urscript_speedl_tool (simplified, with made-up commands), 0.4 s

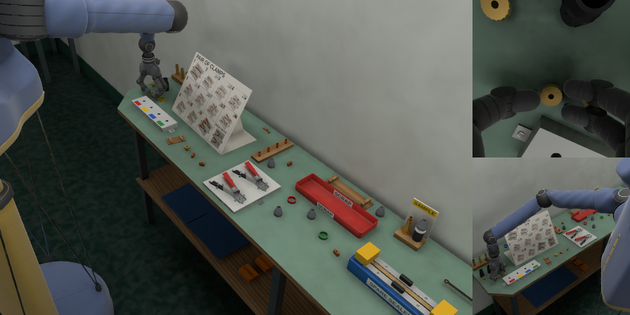R -389 1144 1917, 0 100 0, 89 0 -45, 23, tips 0 -23 158, 15 22 160, -15 22 160. Base. Camera 1163, 2 63 78, 100 -2 0

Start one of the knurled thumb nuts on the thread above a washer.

speedl(in_tool([0.000, -0.002, 0.002, 0.00, 0.00, 0.00]), a=5)
rq_move(233)
set_thumb([0.000, 0.015, 0.000])
set_index([0.000, -0.010, 0.000])
set_middle([0.000, -0.011, 0.000])
set_base([0.000, 0.000, 0.000])
